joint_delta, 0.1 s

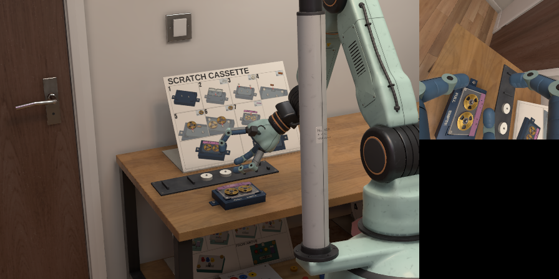R joints -7 23 128 95 43 -88, 410 228 141, 23 73 -65, 94 0 33, 61, tips 0 -38 139, 33 19 139, -33 19 139. Torso joints 268. Camera -1219 729 879, 90 -24 -37, -27 -96 -2

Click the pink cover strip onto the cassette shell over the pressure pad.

R508508512531534459499t500501500i500500501m500500500
